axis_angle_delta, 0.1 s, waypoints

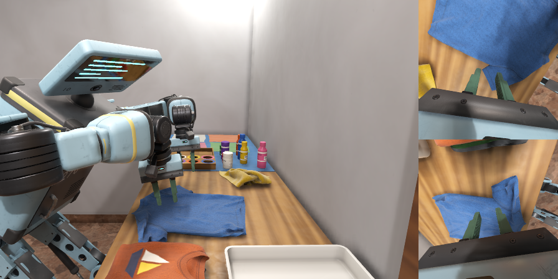R 466 -147 119, 10 17 -98, -94 -30 -15, 33. L 464 144 110, 13 -11 -99, -96 -25 -9, 33. Base. Camera 672 -858 455, -12 97 -22, 99 13 2

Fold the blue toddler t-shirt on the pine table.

right position: -0.4 -0.4 -0.5; rotation: -0.15 -0.05 0.99 8.5
left position: -0.7 0.6 -1.0; rotation: 0.10 0.26 0.96 6.0
base: 0.1 0.1 -0.1
